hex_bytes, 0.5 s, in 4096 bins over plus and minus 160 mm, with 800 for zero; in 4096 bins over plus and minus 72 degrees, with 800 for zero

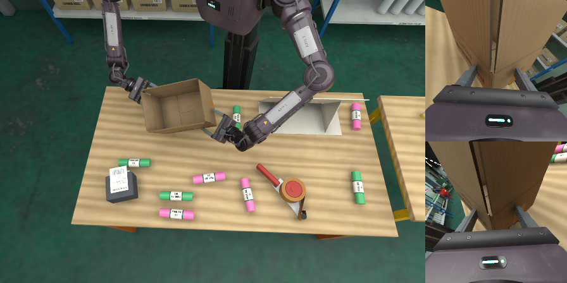R -270 992 661, 87 30 -39, -49 46 -74, 87. L -23 977 541, -70 30 65, 49 -45 74, 85. Base. Camera 1153, -1 91 41, 100 1 0

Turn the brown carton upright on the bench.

5DC8E88CA7137C25963B45386F48F18E97CCA633B5800800800
